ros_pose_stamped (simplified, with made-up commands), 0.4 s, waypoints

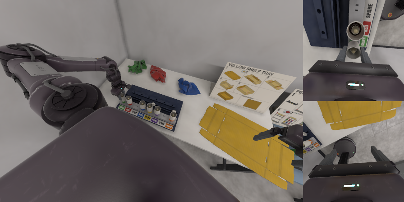R 453 -238 1140, 0 0 -100, 0 -100 0, 110. L 273 527 909, 0 0 -100, -93 -36 0, 41. Base. Head 44 57. Camera 105 51 1542, 39 38 -84, 69 -72 0
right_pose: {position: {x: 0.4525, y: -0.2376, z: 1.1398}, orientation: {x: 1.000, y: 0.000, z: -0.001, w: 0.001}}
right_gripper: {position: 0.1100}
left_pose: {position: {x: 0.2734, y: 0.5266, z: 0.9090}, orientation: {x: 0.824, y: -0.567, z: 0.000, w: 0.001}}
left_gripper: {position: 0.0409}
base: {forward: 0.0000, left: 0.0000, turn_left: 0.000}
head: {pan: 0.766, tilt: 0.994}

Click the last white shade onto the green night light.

right_pose: {position: {x: 0.4522, y: -0.2382, z: 1.1399}, orientation: {x: 1.000, y: 0.000, z: -0.001, w: 0.000}}
left_pose: {position: {x: 0.2730, y: 0.5263, z: 0.9098}, orientation: {x: 0.823, y: -0.567, z: 0.001, w: 0.001}}
left_gripper: {position: 0.0559}
base: {forward: -0.0001, left: 0.0001, turn_left: 0.000}
head: {pan: 0.764, tilt: 0.994}
